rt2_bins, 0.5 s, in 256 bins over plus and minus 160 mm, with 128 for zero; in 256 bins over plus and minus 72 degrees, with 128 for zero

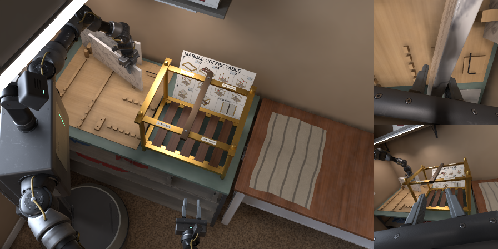R 580 -279 482, 22 97 -14, 97 -23 -1, 40. L 422 623 163, 9 -10 -99, 76 65 0, 30. Base. Camera 414 -685 1849, 13 47 -87, 98 -17 5

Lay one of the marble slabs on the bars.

0 128 128 128 128 128 128 163 77 187 117 135 134 128 186 128 128 128
